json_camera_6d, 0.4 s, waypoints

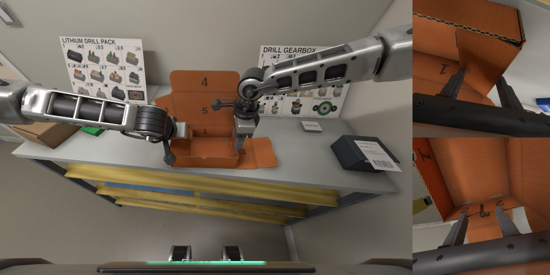R 109 7 490, -1 64 77, 3 -77 64, 52. L -102 -4 509, 9 15 99, -100 -1 9, 60. Base. Head 0 50. Camera 1320, 0 -64 -76
{"right": {"position": [0.109, 0.007, 0.490], "rotation": [-0.999, -0.027, 0.016, 0.031, -0.766, 0.642], "gripper": 0.052}, "left": {"position": [-0.102, -0.004, 0.509], "rotation": [-0.019, 0.989, -0.145, -0.996, -0.006, 0.093], "gripper": 0.060}, "base": [0.000, 0.000, 0.000], "head": [0.001, 0.872]}

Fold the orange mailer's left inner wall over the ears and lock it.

{"right": {"position": [0.111, 0.016, 0.497], "rotation": [-1.000, -0.024, 0.016, 0.029, -0.758, 0.652], "gripper": 0.053}, "left": {"position": [-0.117, 0.012, 0.530], "rotation": [-0.022, 0.989, -0.145, -1.000, -0.020, 0.019], "gripper": 0.060}, "base": [0.000, 0.000, 0.000], "head": [0.001, 0.869]}
